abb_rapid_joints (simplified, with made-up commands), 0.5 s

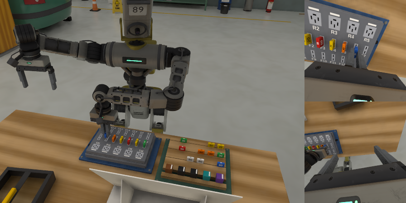R joints 128 62 -100 97 -69 111 -143, 400 -330 315, 0 0 -100, 0 -100 0, 110. L joints 79 -1 -85 88 79 -95 81, 377 -87 75, 0 0 -100, -11 -99 0, 8. Torso joints 427. Base. Camera 1177 208 790, -83 -9 -55, -12 99 1
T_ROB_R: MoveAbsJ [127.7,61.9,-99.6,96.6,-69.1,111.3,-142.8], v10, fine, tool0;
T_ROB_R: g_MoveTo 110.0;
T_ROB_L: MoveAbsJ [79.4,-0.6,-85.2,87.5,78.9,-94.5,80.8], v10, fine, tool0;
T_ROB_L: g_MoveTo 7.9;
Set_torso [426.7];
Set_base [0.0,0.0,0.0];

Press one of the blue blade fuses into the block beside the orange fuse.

T_ROB_L: MoveAbsJ [78.5,-0.6,-85.9,87.1,78.0,-93.7,80.5], v20, fine, tool0;
T_ROB_L: g_MoveTo 0.0;
